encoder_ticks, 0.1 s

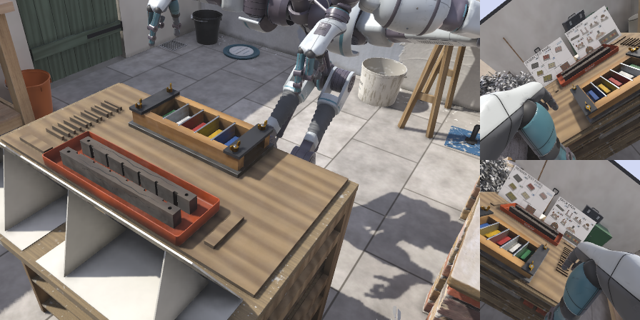R joints 130 74 -63 137 80 -92 60, 570 -276 1047, 0 0 -100, 100 0 0, 67, tips 21 -2 153, 21 118 155, 9 54 92. L joints -5 107 69 137 84 -80 64, 566 265 1052, 0 0 -100, -100 0 0, 67, tips 21 2 153, 21 -117 154, 9 -55 93. Torso joints 273. Base. Camera 1564 713 1571, -67 -44 -60, -58 81 4
3532,2891,1326,3601,2958,1000,2729,67,21,-2,153,21,118,155,9,54,92,1989,3264,2829,3606,3008,1133,2775,67,21,2,153,21,-117,154,9,-55,93,273,0,0,2048

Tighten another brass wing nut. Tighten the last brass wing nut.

done
